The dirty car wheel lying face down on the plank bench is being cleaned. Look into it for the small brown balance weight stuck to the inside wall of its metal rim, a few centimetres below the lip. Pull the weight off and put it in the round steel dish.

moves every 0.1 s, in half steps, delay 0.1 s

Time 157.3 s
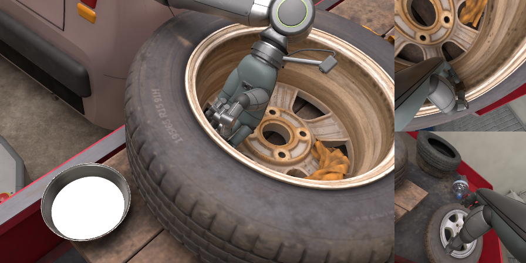C551 R439584267500600500572500431114t518487647i525624648m505625649r485625645l467623622e368596296 L522619340439512422491401492012t521465626i521423629m507449588r488452579l475454571e472583413

hold
Lt500498502
hold
Lt499498502
Lt499498502
Lt499499500i500503499r500500499
Lm500500498r500500498l500500499
Lr500500497l500500498
Lm500500498r500499497
Lt500498501m500500498l500499498
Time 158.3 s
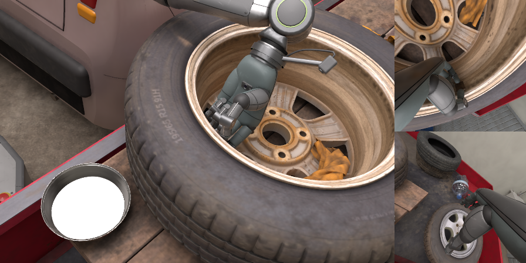C551 R439584267500600500572500431114t518487647i525624648m505625649r485625645l467623622e368596296 L522619340439512422491401492009t521463625i521423628m507449585r488451575l474453568e472583413

hold
Li500502500r500500499
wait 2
Lt500496500i501503499m500499499r500500499l501500499
hold
Lt500495500i501505499m500500498r500500498
Lt500494500l500500499
Li501506498
Lt500493499i501507498m500500499r500499499l500500499
Lt500492498i501507497
hold
Lt500491498i501508497m500500499r499500499l500500499
hold
Lt500490497i501510496m500499498r500499499
hold
Lt501488497i502511496r500499499l501499499
hold
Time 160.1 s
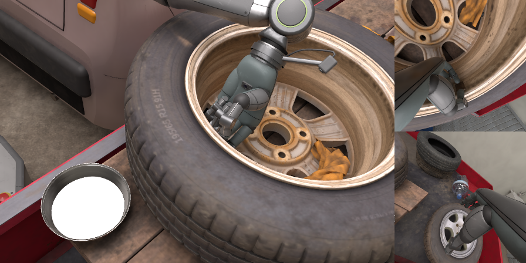C551 R439584267500600500572500431114t518487647i525624648m505625649r485625645l467623622e368596296 L522619340439512422491401492009t522463626i521424629m507447579r488450571l475451564e472583413

Lt501487496i502512495m501500499r500500498l500499499
hold
L488498492t501486495i502513494m500500498l500500499
L487496495
Lt501485495i502514493l501500499
hold
Lt502484494i503516492m500500499r499499499l500499499
hold
Lt502483493r500499498
Lt502482493i504517491m500499499l500500499
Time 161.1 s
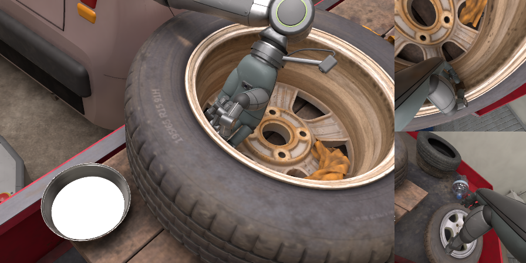C551 R439584267500600500572500431114t518487647i525624648m505625649r485625645l467623622e368596296 L522619340439512422491401492009t521462626i521424629m507447576r488449568l474450562e472583414

hold
R496498500
hold
hold
L493496494
L497496497
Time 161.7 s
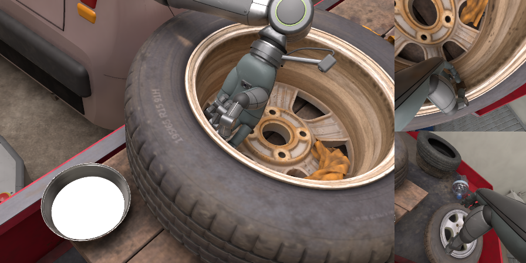C551 R439584267500600500572500431114t518487647i525624648m505625649r485625645l467623622e368596296 L522619341439512422491401491009t523462627i524423629m507446576r488449567l474451561e472583414

hold
hold
hold
hold
R497498499 L497496499
L498496501
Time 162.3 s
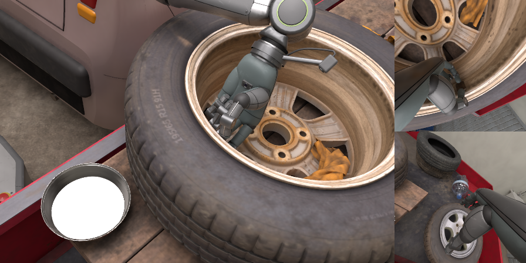C551 R439584267500600500572500431114t518487647i525624648m505625649r485625645l467623622e368596296 L522619340439512422491401491009t522462627i524423630m507446576r488449567l474451561e472582413

hold
L498496501
hold
Lt502482491i500518490m500500499
hold
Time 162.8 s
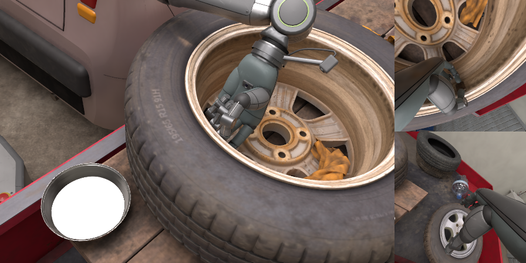C551 R439584266500600500572500431114t518487647i525624648m505625649r485625645l467623622e368595296 L523619340439512422491401492009t521462628i522423630m507446575r488449567l474451561e472581412

hold
L495494504500500500500
L498494505
hold
hold
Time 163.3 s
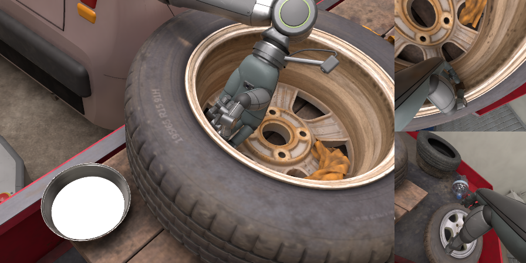C551 R439584266500600500572500431114t518487647i525624648m505625649r485625645l467623622e368595296 L523619340438512422491401492009t520462628i521423630m507446575r488449567l474451561e472580412

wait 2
L499494507
hold
Lt505481490i504518491
L500494509
hold
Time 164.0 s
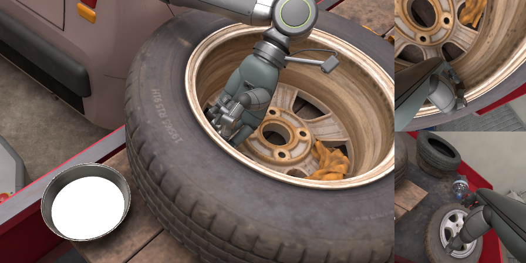C551 R439584266500600500572500431114t518487647i525624648m505625649r485625645l467623622e368595296 L523619340438512422491401492009t520462628i521423630m507446575r488449567l474451561e472580412

Lt504480489i503520489
hold
hold
hold
L503496505
hold
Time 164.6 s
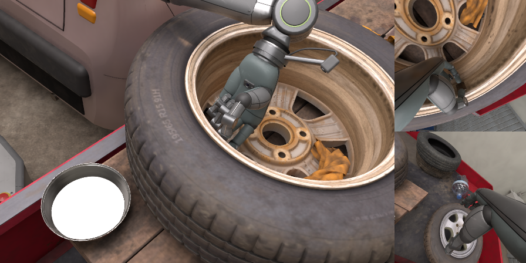C551 R439584267500600500572500431114t518487647i525624648m505625649r485625645l467623622e368595296 L523619341438512422491401492009t522461629i524424631m507446575r488449567l474451561e472579411

hold
hold
hold
L503494505
L503494507t504479487
hold
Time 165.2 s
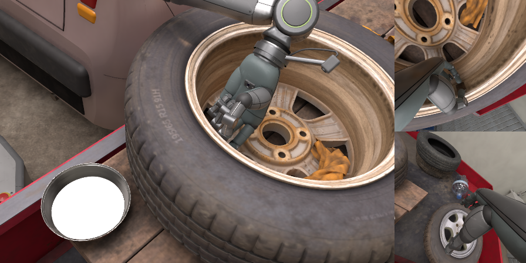C551 R439584266500600500572500431114t518487647i525624648m505625649r485625645l467623622e368595296 L523619341438512422491401492009t522462629i524424631m507446575r488449567l474451561e473578411

hold
hold
hold
L502494508
hold
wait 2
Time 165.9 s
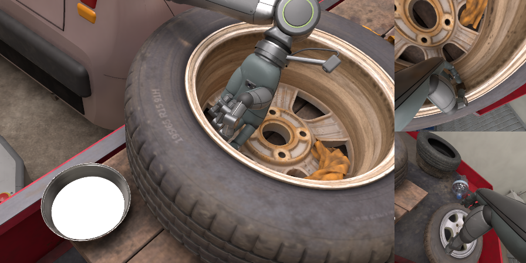C551 R439584266500600500572500431114t518487647i525624648m505625649r485625645l467623622e368595296 L524619341438512422491401492009t522462629i524424631m507446575r488449567l474451561e473577410

L502494510
Lt499489496i500508498l501500499
hold
R493496499 L489494501t497507505i498496506m500502514r500503512l501503510
L489494501t498505503i499499504
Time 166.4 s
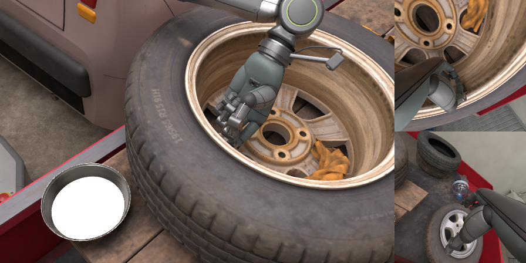C551 R439584267500600500572500431114t518487647i525624648m505625649r485625645l467623622e368595296 L526619342439512422491401492000t523450625i524437626m507446575r488449567l474451561e473575410

Lt498500502i499501503
Lt499496501i500504501
R496498502 L490496502t500503500i499496500
L489498501t500509501i499491500
R496498500 L487498500500498500500t500511501i498488500
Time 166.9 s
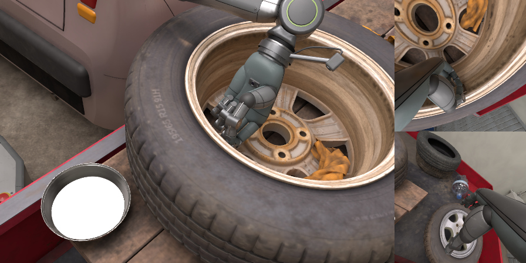C551 R439584267500600500572500431114t518487647i525624648m505625649r485625645l467623622e368595296 L526619342439512422491401492000t520453628i522436630m508448588r488452579l475454571e474574409

L486498498t500511500i499489500
Lt500510501i499491499
L487498500
Lt500503499
L488496499
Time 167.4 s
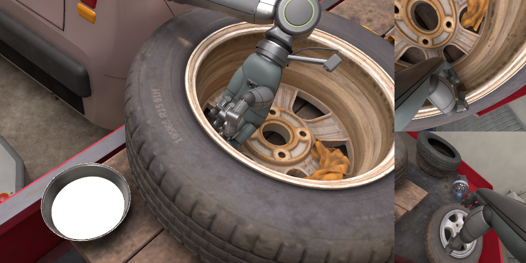C551 R439584267500600500572500431114t518487647i525624648m505625649r485625645l467623622e368596296 L525619341439512422491401492018t521469629i521419629m507448589r488452579l475454571e473578411

Lt500500499
hold
hold
L488496497
L481496491
L478496490
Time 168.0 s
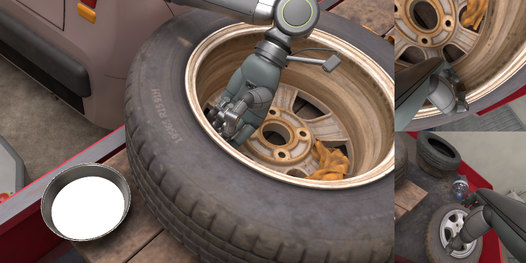C551 R439584267500600500572500431114t518487647i525624648m505625649r485625645l467623622e368596296 L524619341439512422491401492018t520469628i520419629m507448589r488452579l475454571e473579411

L479496492
L484496494
Lt499501501
Lt498501502
R495498498
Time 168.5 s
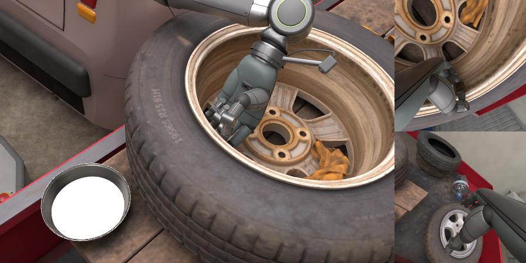C551 R439584267500600500572500431114t518487647i525624648m505625649r485625645l467623622e368596296 L523619340439512421491401492017t522468627i520419629m507448589r488452579l475454571e472583414

R496498500 Lt497501502
hold
Lt498498502i500503501
Lt499496501i500504500
Li500504500
L489498494i500505500
L489498494i500500501
Lt499499501
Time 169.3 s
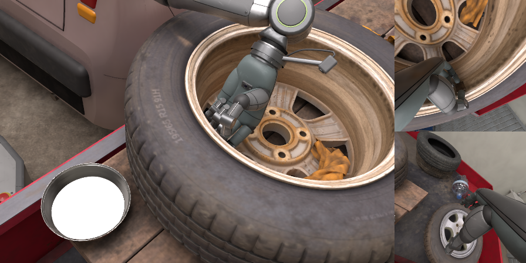C551 R439584267500600500572500431114t518487647i525624648m505625649r485625645l467623622e368596296 L523619340439512421491401492011t522465627i521423629m507448589r488452579l475454571e472583413

Lt499498501i500498500
Lt499497501
R495498498
hold
Lt499500500i500503499m500500499r500500499
Li500504499m500500498r500500498l500500499
Lm500500497r500500497l500500498
Lt500498501m500500497
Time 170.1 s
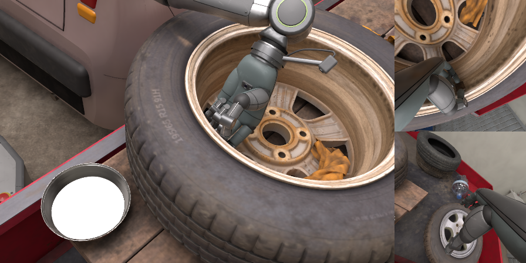C551 R439584267500600500572500431114t518487647i525624648m505625649r485625645l467623622e368596296 L522619340439512421491401492009t521463626i521423629m508448587r488452577l474454570e472582413

Ll501499498
Lr500499499
hold
hold
hold
hold
hold
hold
hold
L490496498
L491496500
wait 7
L494496501
L495496504
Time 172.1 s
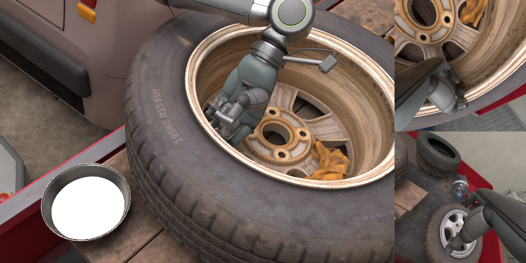C551 R439584267500600500572500431114t518487647i525624648m505625649r485625645l467623622e368596296 L523619340439512422491401492009t522462627i521423629m508448585r488451575l475453568e472582413

L496496506
Lt499497499m500500499r500500499
Li501504499m500500498l500500499
L495496503t500496498m500500497r500500497l500500498
Lt500495498i501505498m500500497l500500497
